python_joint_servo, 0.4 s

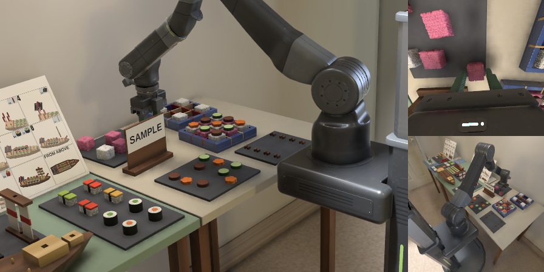R joints -14 60 67 0 52 9, 665 85 44, 0 0 -100, 8 -100 0, 46. Torso joints 491. Base. Camera -763 1358 800, 64 -67 -38, -74 -67 -6
arm.servo_j([-0.246, 1.055, 1.169, 0.003, 0.913, 0.162])
arm.gripper.move(0.046)
torso.move(0.491)
base.move(0.000, 0.000, 0.000)

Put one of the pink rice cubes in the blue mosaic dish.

arm.gripper.move(0.034)
